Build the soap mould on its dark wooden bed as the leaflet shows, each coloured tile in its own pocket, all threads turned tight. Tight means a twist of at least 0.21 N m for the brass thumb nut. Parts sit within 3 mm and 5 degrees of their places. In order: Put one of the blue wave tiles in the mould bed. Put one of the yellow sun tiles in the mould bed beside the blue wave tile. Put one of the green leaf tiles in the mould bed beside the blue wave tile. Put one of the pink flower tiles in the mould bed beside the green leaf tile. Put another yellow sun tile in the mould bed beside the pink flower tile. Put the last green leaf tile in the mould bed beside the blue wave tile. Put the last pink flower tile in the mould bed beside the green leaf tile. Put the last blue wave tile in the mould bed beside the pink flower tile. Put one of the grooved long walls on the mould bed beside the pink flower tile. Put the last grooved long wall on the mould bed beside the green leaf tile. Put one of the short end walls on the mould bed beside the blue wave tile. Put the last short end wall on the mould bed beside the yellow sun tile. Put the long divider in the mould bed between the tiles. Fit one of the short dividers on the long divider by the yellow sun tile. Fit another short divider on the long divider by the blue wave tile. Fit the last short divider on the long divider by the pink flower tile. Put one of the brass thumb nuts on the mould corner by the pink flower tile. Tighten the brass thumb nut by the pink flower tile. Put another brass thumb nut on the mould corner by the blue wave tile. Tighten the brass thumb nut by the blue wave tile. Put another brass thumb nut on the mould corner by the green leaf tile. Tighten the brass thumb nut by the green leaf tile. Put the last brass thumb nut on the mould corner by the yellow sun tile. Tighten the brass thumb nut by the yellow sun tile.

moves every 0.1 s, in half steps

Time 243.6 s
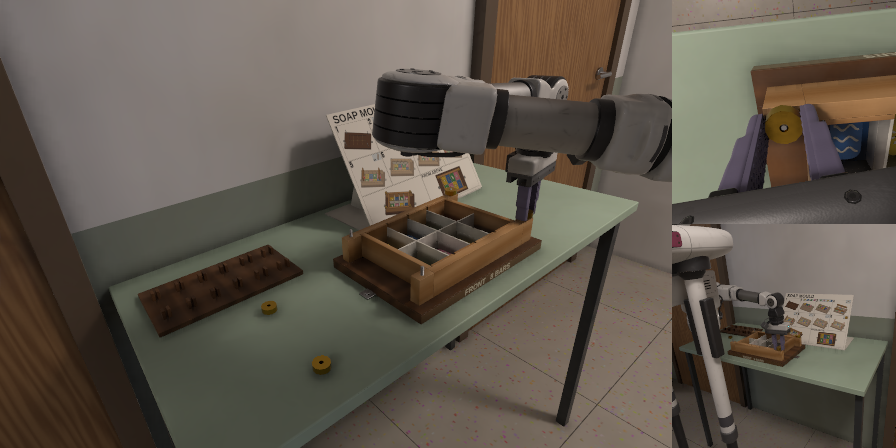C526 R586594436501600500421500439027e519527376

R500500500502622499500
R500500500500624500500
R500500500500624500500
R500500500502616499510
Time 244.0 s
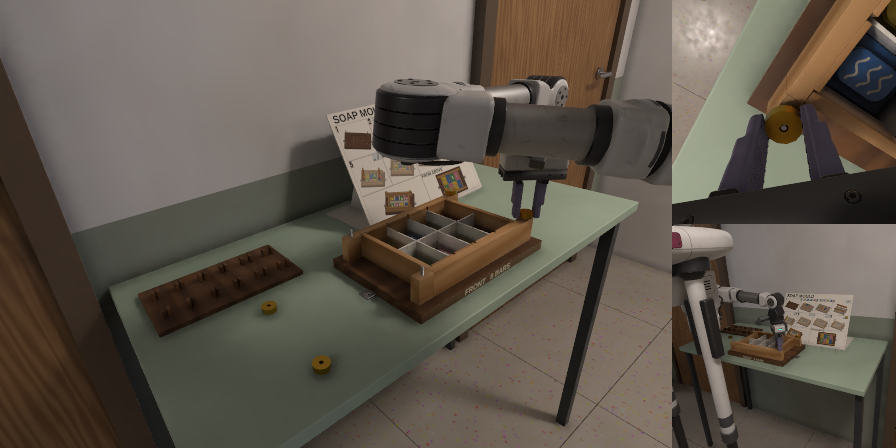C526 R586595436501600500403501523027e519529376

R498500501502572499508
R498500501500516500500
R500500500500452500500
R502500499500404500500
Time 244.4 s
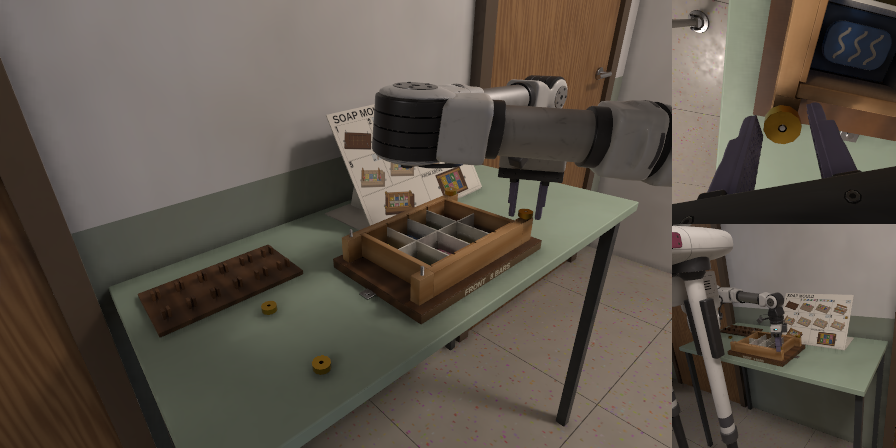C526 R586595436501600500408501539036e519529376

R500500500500380500500
R500500500500376500500e501494502
R500500500499376498500
R500500500499378498500
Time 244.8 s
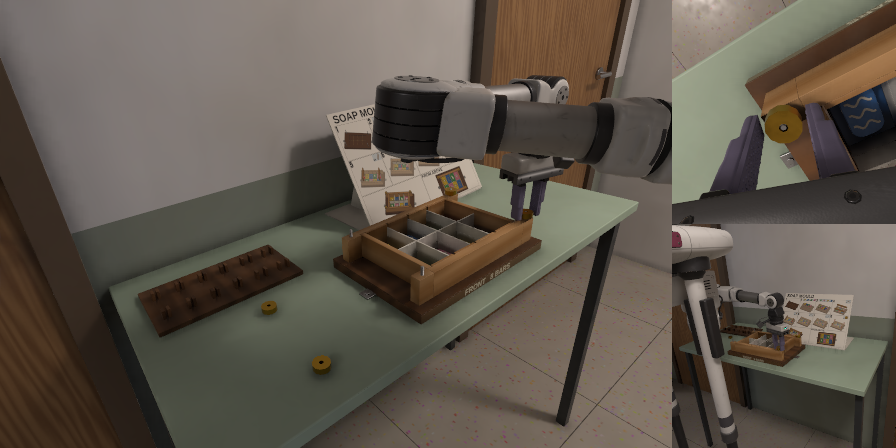C526 R586595436501600500411501454035e519528376

R500500500500376500500
R500500500500376500500
R500500500499376498500
R500500500499376498500e498494496
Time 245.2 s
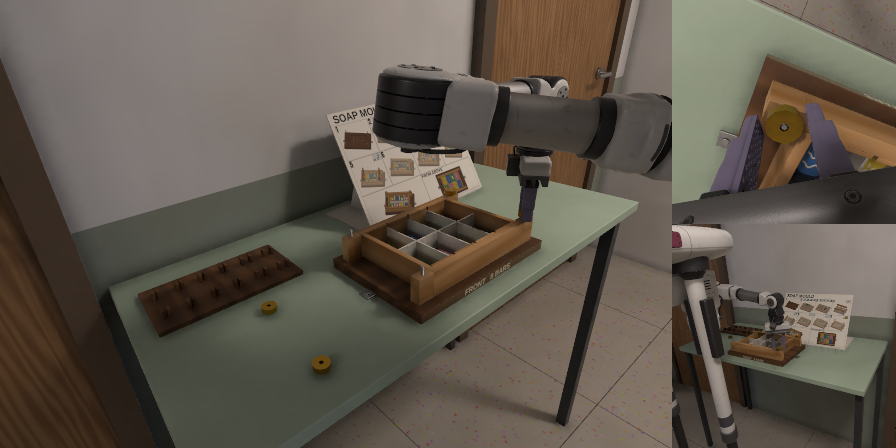C526 R586595436501600500480500402035e520524376

R500500500500376500500
R500500500500378500500
R500500500500378500500
R500500500500376500500
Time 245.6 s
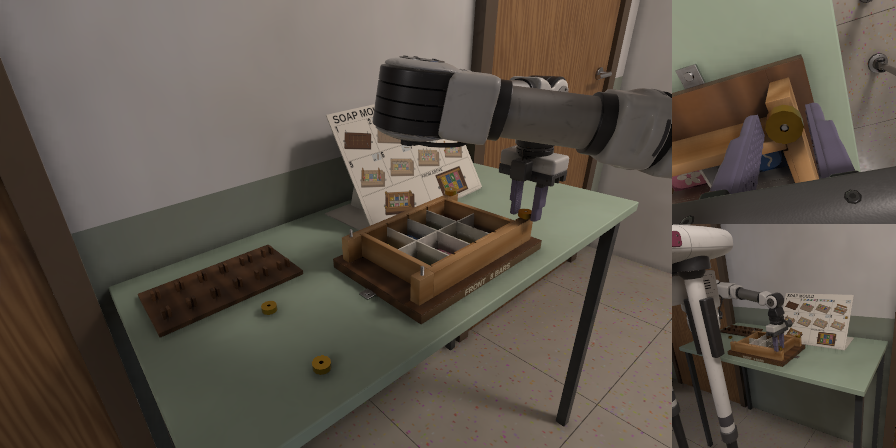C526 R586595436501600500564500423035e520522376

R500500500500376500500
R500500500499376498500
R500500500499376498500e504488500
R500500500500376500500
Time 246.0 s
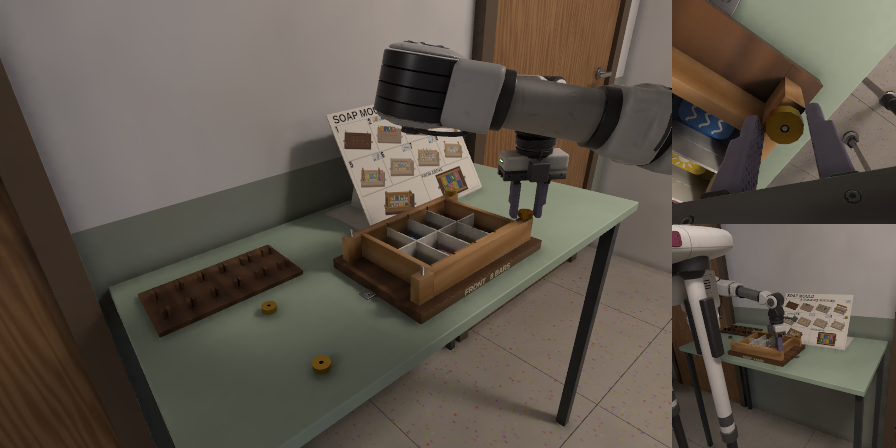C526 R586595436501600500600499503035e521518376

R500500500500378500500
R500500500500378500500e505482502
R500500500500376500500
R501500502500376500500
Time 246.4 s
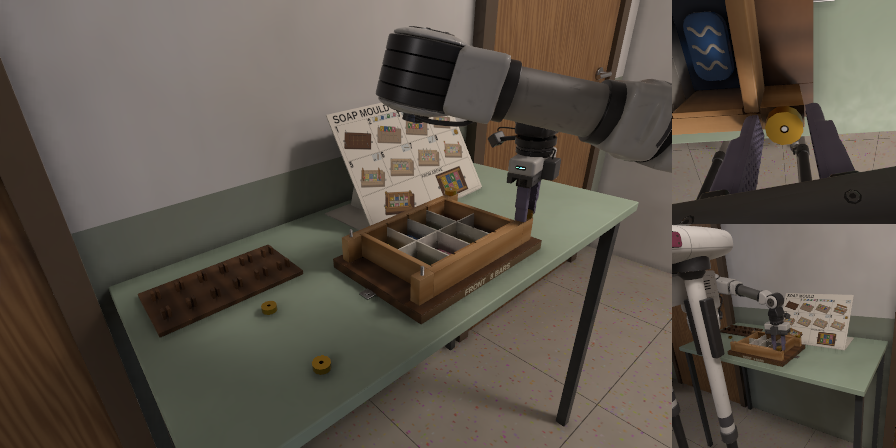C526 R586595436501600500560499580035e522515376

R500500500500376500500e505484502
R500500500500382500478
R500500500500410500500
R502500499500444500500
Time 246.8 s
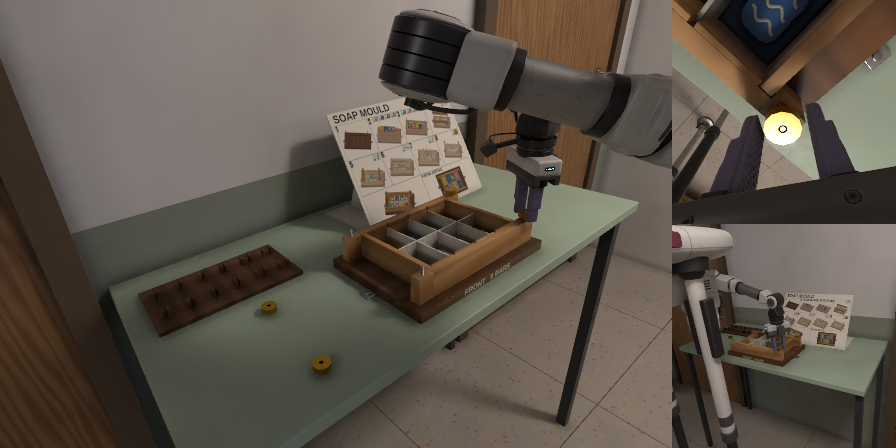C526 R586595436500600500485500599035e523511376

R502500499499472498500
hold
hold
hold
hold
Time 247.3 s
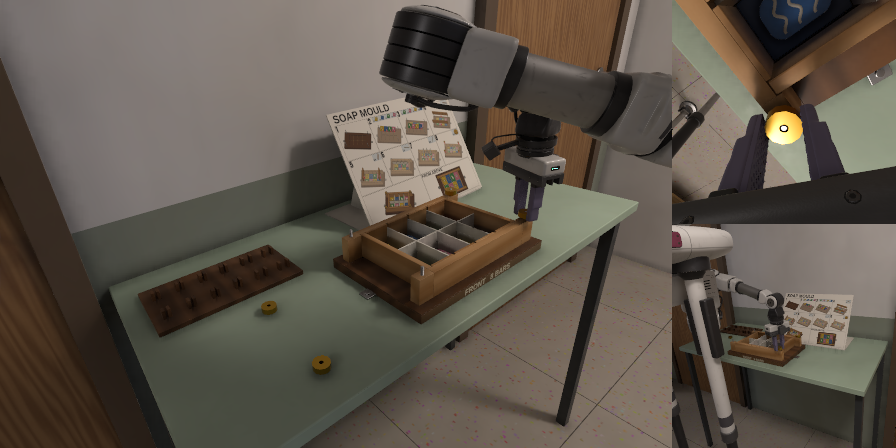C526 R586595436501600500472500596027e523510376

R500500500500522500500
R500500500500548500500
R500500500500580500500
R500500500501606502500
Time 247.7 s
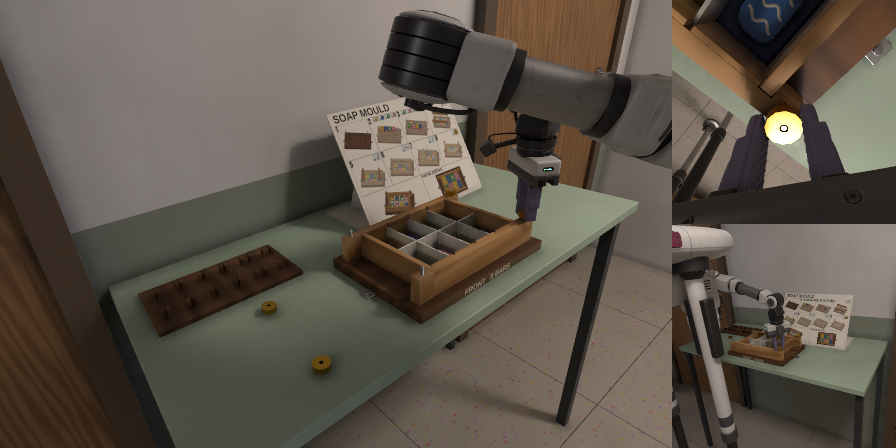C526 R586595436501600500505500600027e522512376

R500500500501620502500
R500500500500624500500
R500500500500624500500
R500500500500624500500
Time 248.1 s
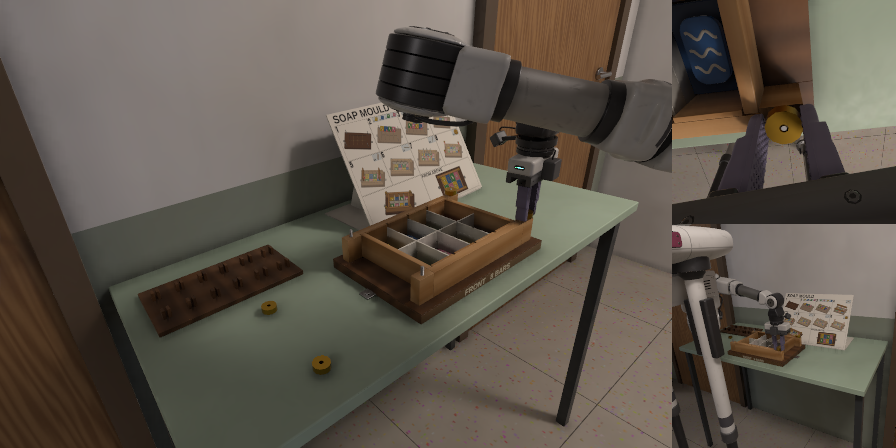C526 R586595436501600500573500568027e521516376

R500500500500624500500
R500500500500624500500e491526496
R500500500502622499500
R500500500502622499500
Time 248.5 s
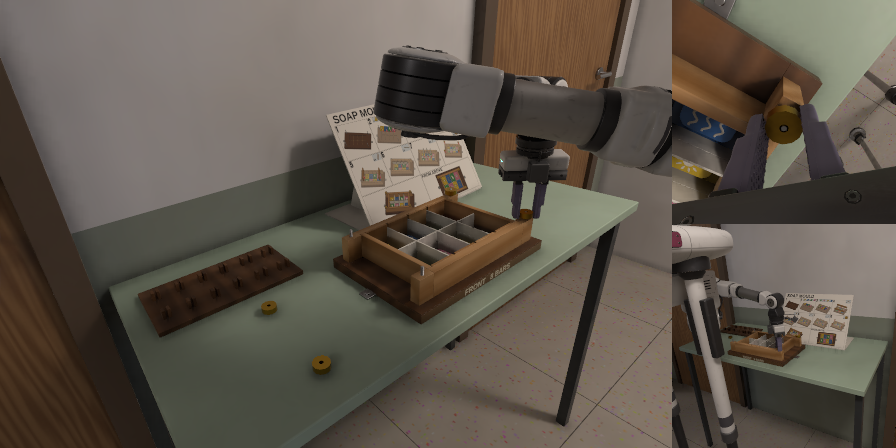C526 R586595436501600500597499475027e520520376

R500500500500624500500
R500500500500624500500
R500500500501624502500
R500500500501624502500
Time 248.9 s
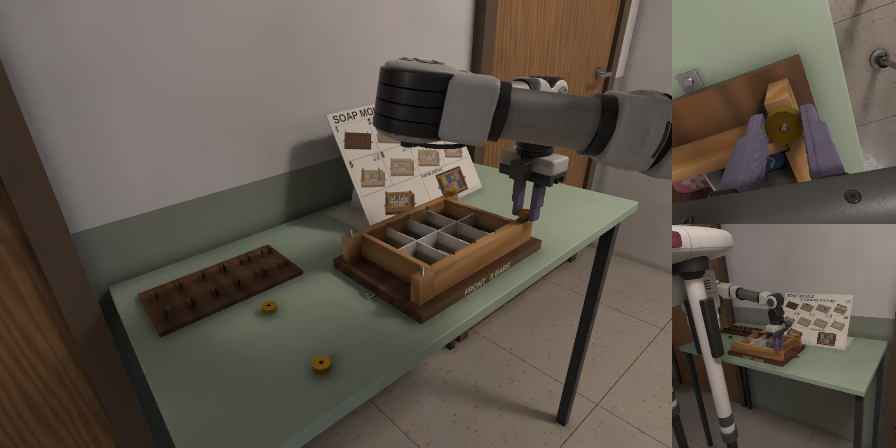C526 R586595436501600500541500409027e520523376

R500500500500624500500
R500500500502624499500
R500500500502624499500
R500500500500622500500
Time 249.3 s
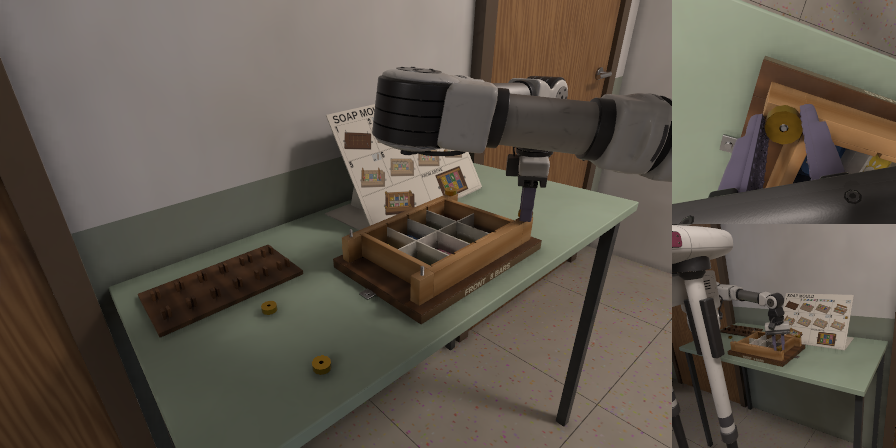C526 R586595436501600500454500411027e519526376

R500500500501622502500
R500500500503624501500
R500500500500624500500
R500500500500624500500
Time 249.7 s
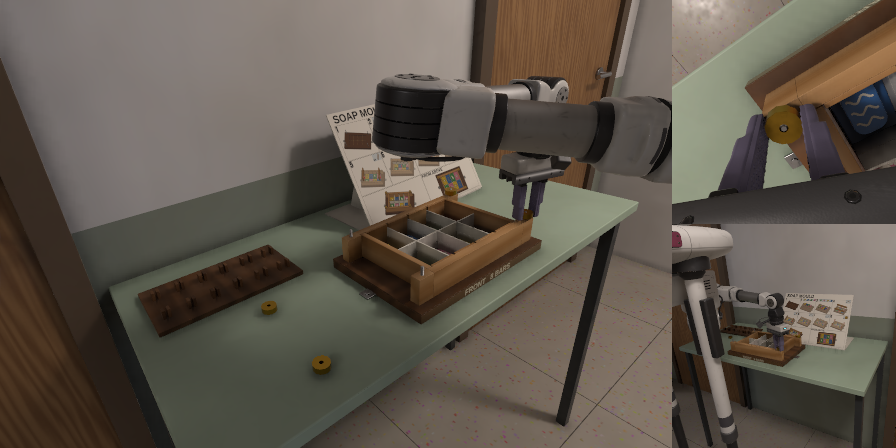C526 R586595436501600500402501480027e519527376

R500500500500624500500
R500500500500614500510e497518499
R498500501500572500508
R498500501500518500500
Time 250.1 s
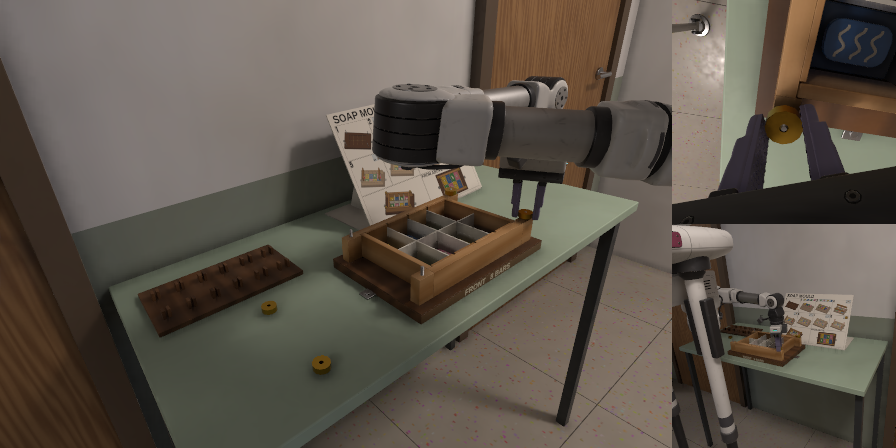C526 R586595436501600500415501552033e519530376

R500500500500452500500
R500500500500402500500
R500500500500380500500
R500500500500378500500
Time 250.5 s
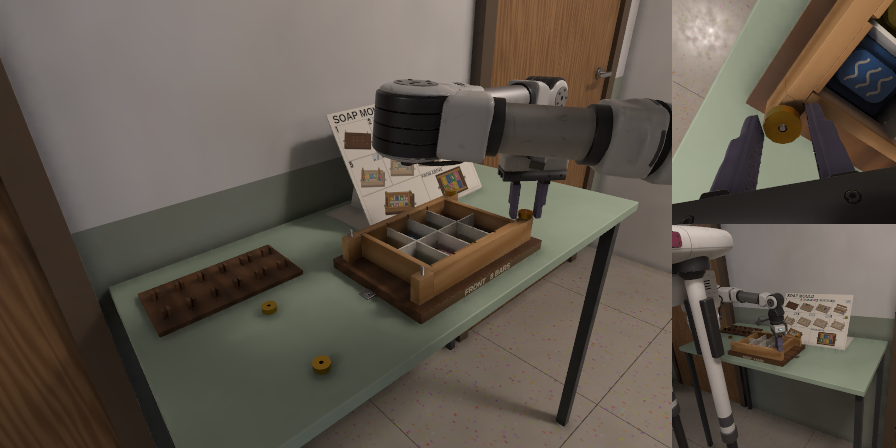C526 R586595436501600500401501510035e519528376

R502500499500378500500
R502500499500376500500e500494500
R500500500499376498500
R500500500499376498500
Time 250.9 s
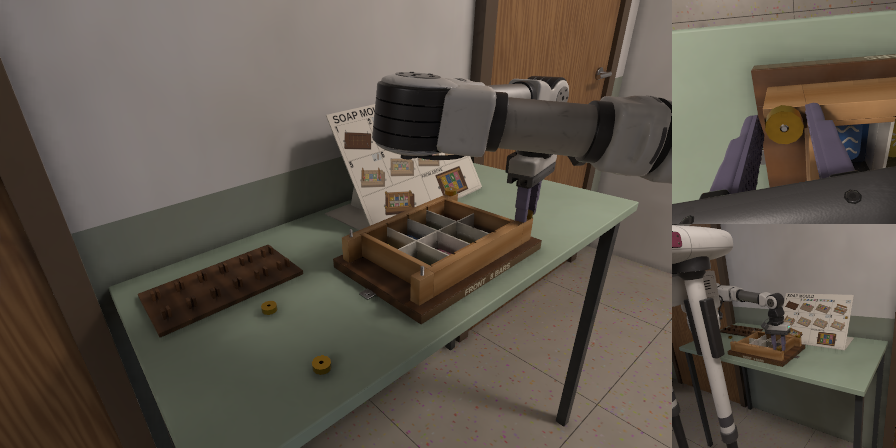C526 R586595436501600500438500422035e519527376

R500500500500376500500
R500500500500376500500
R500500500500376500500
R500500500500376500500e499494498
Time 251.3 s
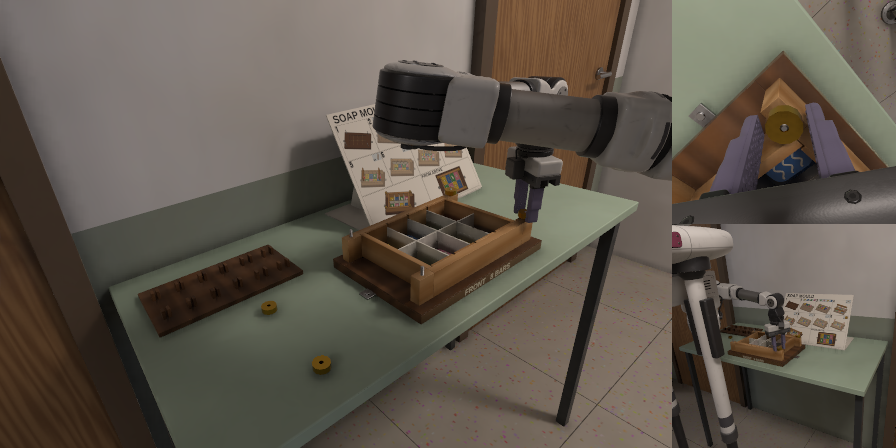C526 R586595436501600500512500401035e520523376

R500500500500378500500
R500500500502378499500
R500500500500376500500
R500500500500376500500
